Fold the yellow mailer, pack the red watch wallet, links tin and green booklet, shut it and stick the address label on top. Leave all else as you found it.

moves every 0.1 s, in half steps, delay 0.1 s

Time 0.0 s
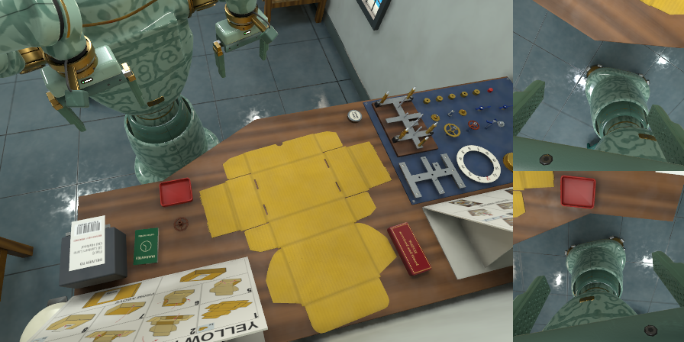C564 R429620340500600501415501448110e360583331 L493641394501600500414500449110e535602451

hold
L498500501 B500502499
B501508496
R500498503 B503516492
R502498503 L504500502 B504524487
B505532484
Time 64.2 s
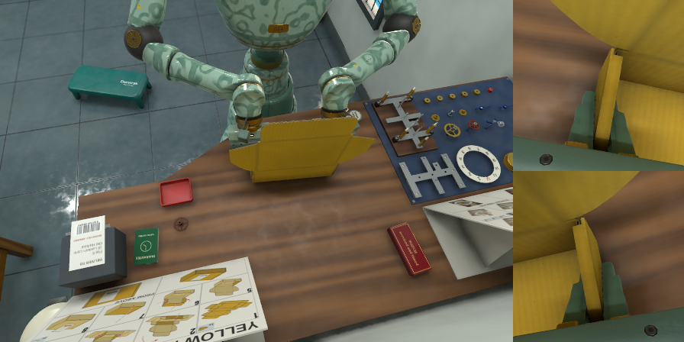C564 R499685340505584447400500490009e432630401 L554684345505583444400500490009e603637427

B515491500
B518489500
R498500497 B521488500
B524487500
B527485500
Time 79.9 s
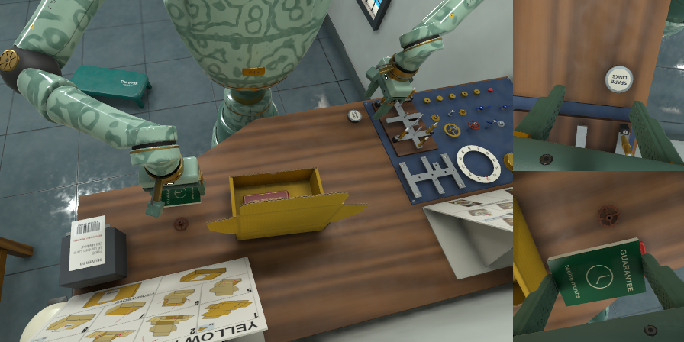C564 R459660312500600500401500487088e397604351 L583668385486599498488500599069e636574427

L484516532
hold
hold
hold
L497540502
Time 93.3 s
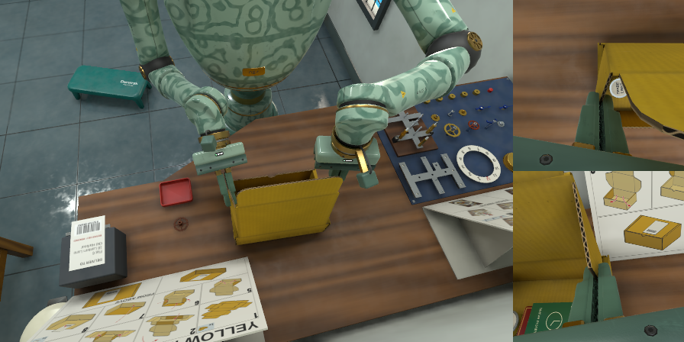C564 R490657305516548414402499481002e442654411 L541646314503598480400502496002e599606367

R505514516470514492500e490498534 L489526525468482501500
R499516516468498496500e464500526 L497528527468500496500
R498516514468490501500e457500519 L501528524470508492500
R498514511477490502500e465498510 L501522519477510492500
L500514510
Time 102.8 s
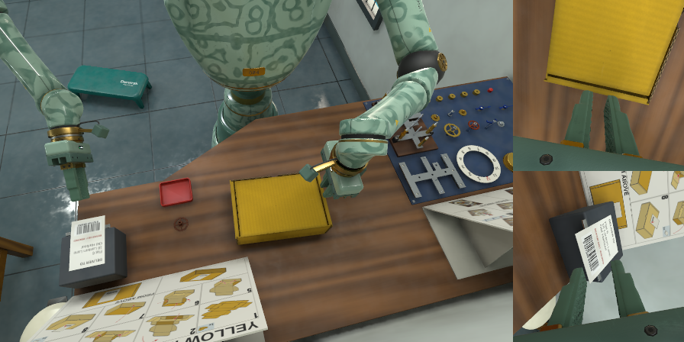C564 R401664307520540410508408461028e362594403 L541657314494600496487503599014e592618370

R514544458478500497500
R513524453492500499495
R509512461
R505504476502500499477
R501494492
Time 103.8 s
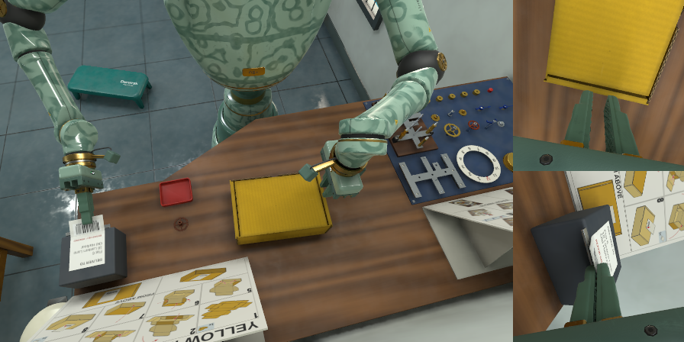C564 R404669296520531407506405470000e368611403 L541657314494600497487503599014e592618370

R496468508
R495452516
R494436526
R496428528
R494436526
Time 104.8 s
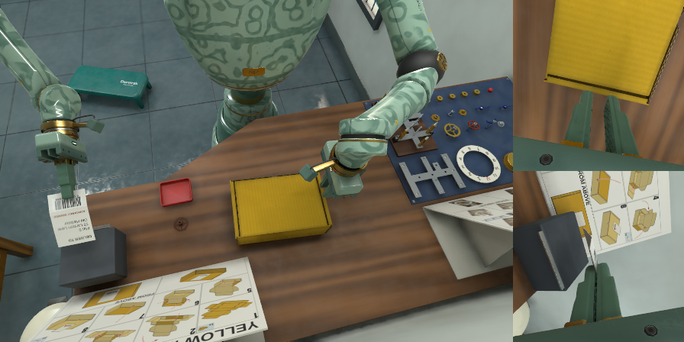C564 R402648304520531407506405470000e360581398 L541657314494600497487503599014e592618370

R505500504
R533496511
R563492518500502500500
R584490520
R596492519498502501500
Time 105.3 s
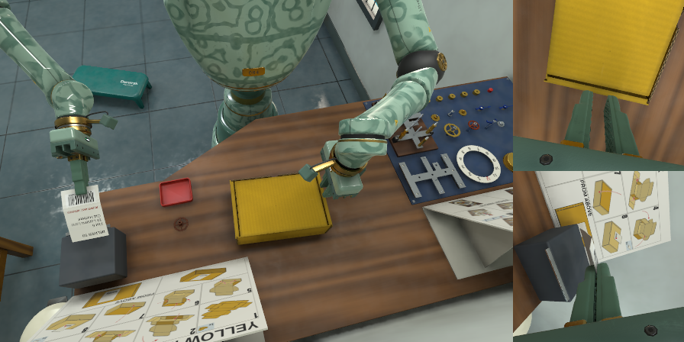C564 R414647308519531407506405469000e361589401 L541657314494600497487503599014e592618370

R602494517498502501500e528604514
R611496516500502500500e541610502
R617496514500502500500e557618493
R619498514500502500500e573622488
R619500514500502500500e588618485
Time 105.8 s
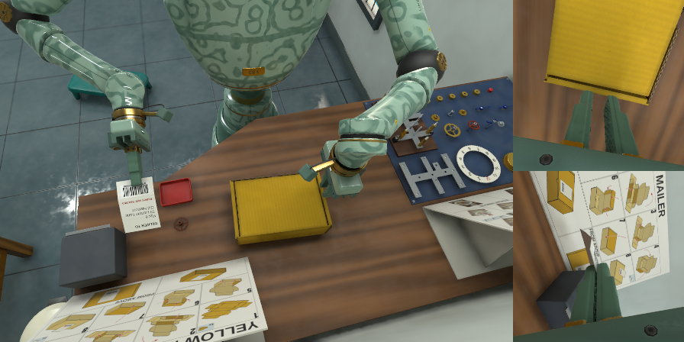C564 R444647312517531407506405469000e374621402 L541657314494600497487503599014e592618370

R621500513499502498500e604608483
R621502510499502498500e614596483
R621504510500502500500e620582484
R617506511500502500500e619566487
R613508509500502500500e616550489
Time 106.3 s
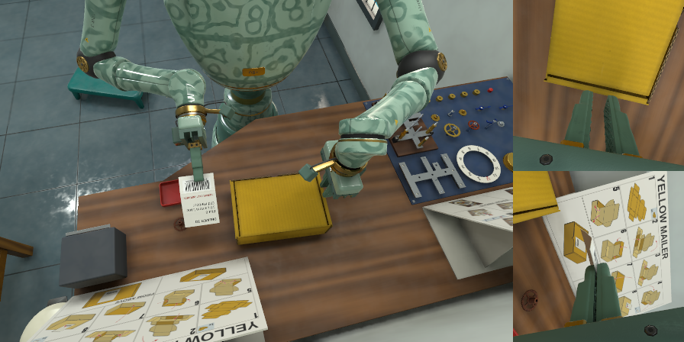C564 R477648315515531406505405469000e405645398 L541657314494600497487503599014e592618370

R605510508499502498500e606536492
R598512508499502498500e599524492
R586514506500502500500e587516493
R577516503e574508493
R564520503502500499500e558502495
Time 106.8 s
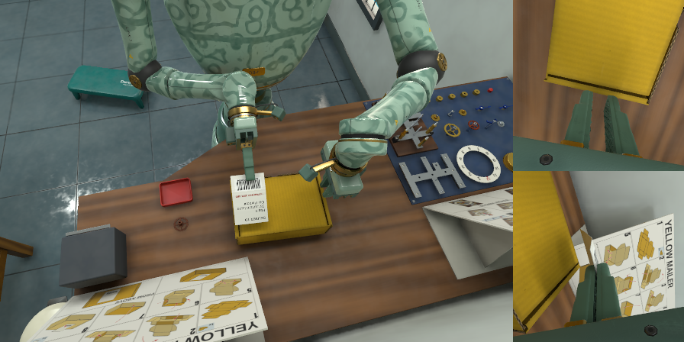C564 R503652316512531406505405470000e431652396 L541657314494600497487503599014e592618370

R550524501
R526528501500500500500
R508530504 L492500499
R498532511 L453502490
R496532518 L410506479
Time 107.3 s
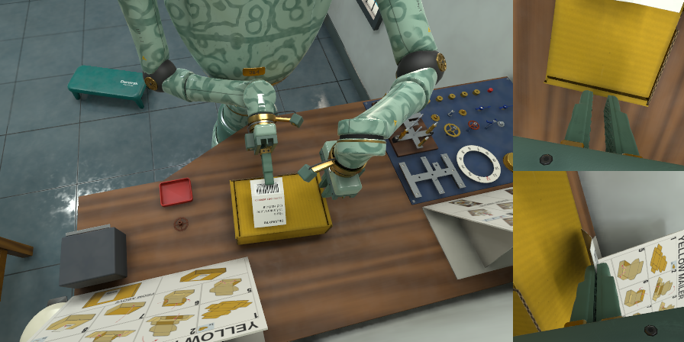C564 R510659317512531406504405469000e436652397 L537658313494600497487502599014e589618368

R496530518 L386516472
R496526515 L380524471498502501500
R498524511 L403540479
R501520509 L433550487
R502512506 L465546493
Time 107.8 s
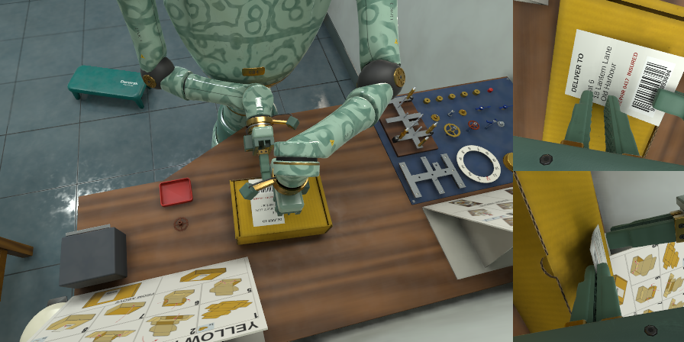C564 R509667321512531406504405469000e435652400 L510666307494600497488502599014e564619361

R500504503500500500513 L490534497
R500496500 L500520500
R500490503
R496492515
R494492532500500500505 L501506502
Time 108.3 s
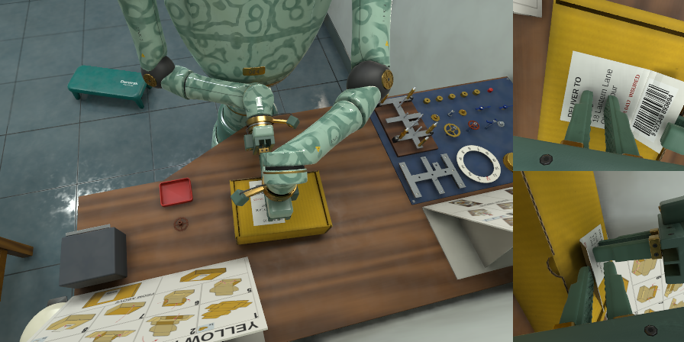C564 R509666323512531406504405469013e435653401 L509670307493600496488503599014e562620362

R490486544e486504525 L501492504
R480482547500500500506e476502528 L499480508500500500536
R448480528e449496522 L498476511
R414478504502502499508e421488511 L498484514500500500540e504504505
R391478483508502497500e405480502 L498496514500500500533
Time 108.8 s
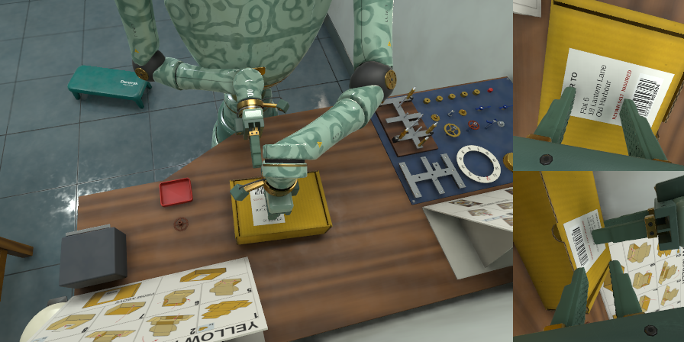C564 R498661331512532406504405469032e423652407 L509667309494600496488503599058e564621362

R382480470516504495510e402474498 L498504511
R381484463525506494500e411470491 L500512507
R387488461532506494508e425468485 L500516503
R405492465534508492500e441470484 L500518500
R424494471529508492500 L500518500
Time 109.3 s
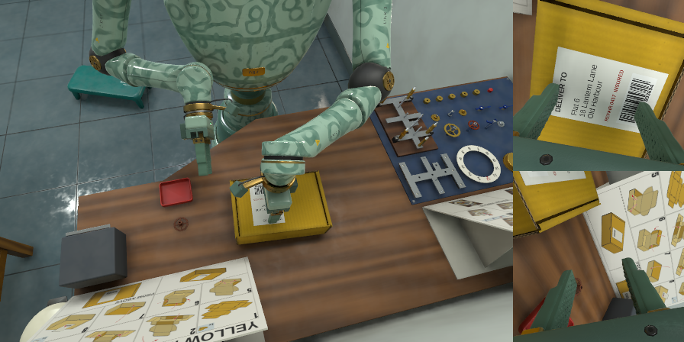C564 R467657321511553416497416447050e400644404 L509670310494600496487503599081e564623363

R457496485516504495500 L501510502
hold
hold
R502500499500502500500
hold
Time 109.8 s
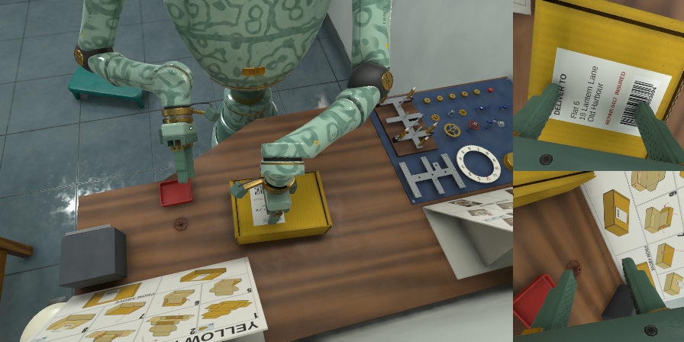C564 R462657319510559420494420441050e397642402 L509670310494600496487504599081e564623364

R500500500 L504500502501500502503
L518472507501496502500
L537438510497494502500
L566424519495492504500
L592432527495490504500
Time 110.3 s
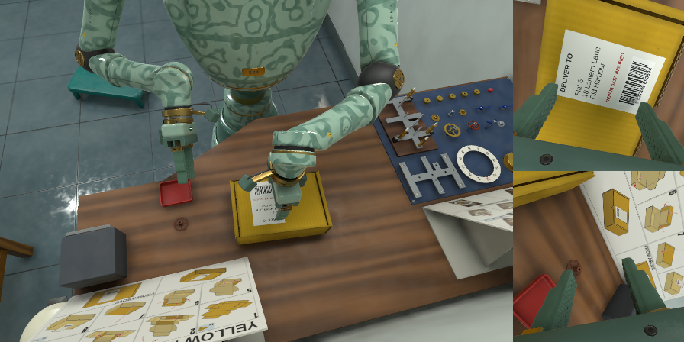C564 R462657319510559420493420441050e397642402 L517660313492599493483505598084e574621364

L607442531495490504500
L614452533495490506504
L611462533496490505500e602486554
L605470532495490504500e587488558
L587476528497492502500e572488554
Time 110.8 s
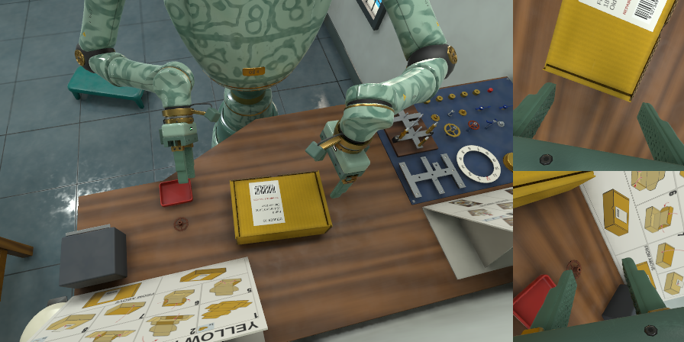C564 R462657319510559420493420441050e397642402 L546648321488598486474510596088e602617377

L570484521497494502500
L541492512498496501500
L514496505
hold
hold
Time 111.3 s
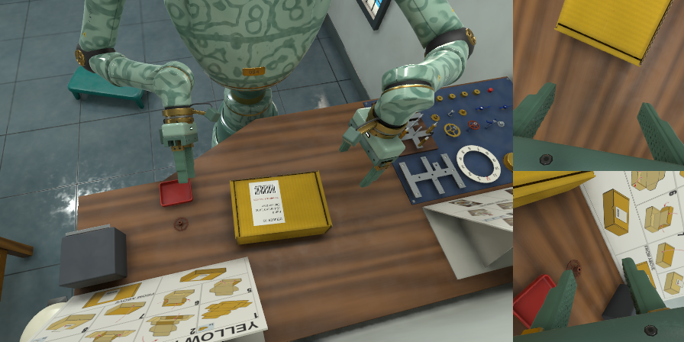C564 R462657319510559420493420441050e397642402 L555646324488598484471511595088e610615383

hold
hold
hold
hold
hold
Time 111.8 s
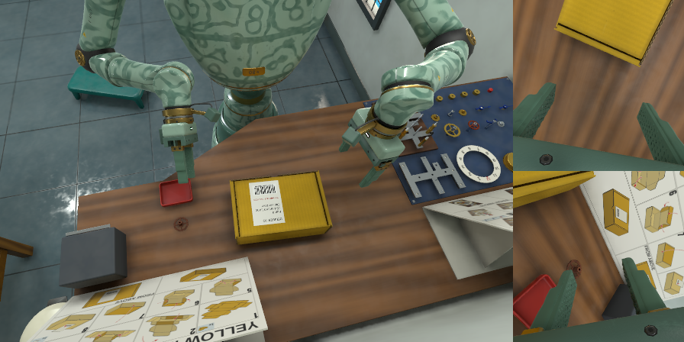C564 R462657319510559420493420441050e397642402 L555646324488598485471511595088e610615383

hold
hold
hold
hold
hold
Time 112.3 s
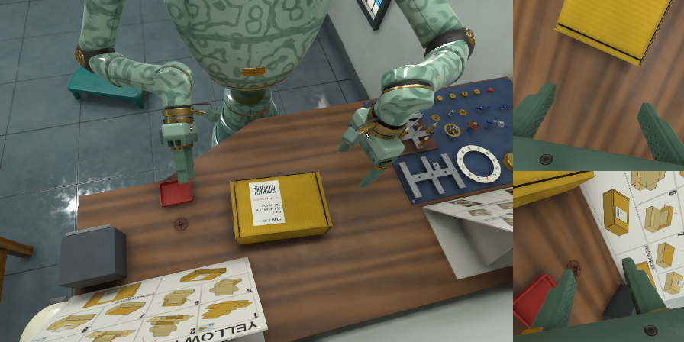C564 R462657319510559420493420441050e397642402 L555646324488598485471511595088e610615383

done
